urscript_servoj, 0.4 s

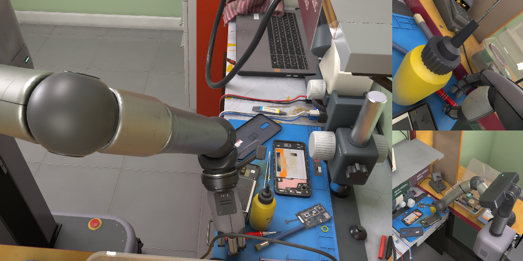R joints 102 23 42 90 77 75 -32, 523 -171 22, 5 1 -100, 23 -97 0, 22, tips 12 22 104, 20 56 105, 5 56 105, -9 34 55. Torso joints 741. Camera 487 -531 654, -6 71 -70, 100 9 0
servoj([1.7854, 0.3938, 0.7247, 1.5624, 1.3431, 1.3060, -0.5541])
rq_move(187)
set_thumb([0.012, 0.022, 0.104])
set_index([0.020, 0.056, 0.105])
set_middle([0.005, 0.056, 0.105])
set_ring([-0.009, 0.034, 0.055])
set_torso([0.741])

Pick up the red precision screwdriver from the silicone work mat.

servoj([1.7900, 0.3947, 0.7245, 1.5676, 1.3457, 1.3067, -0.5539])
rq_move(217)
set_thumb([0.013, 0.027, 0.104])
set_index([0.020, 0.052, 0.105])
set_middle([0.005, 0.051, 0.105])
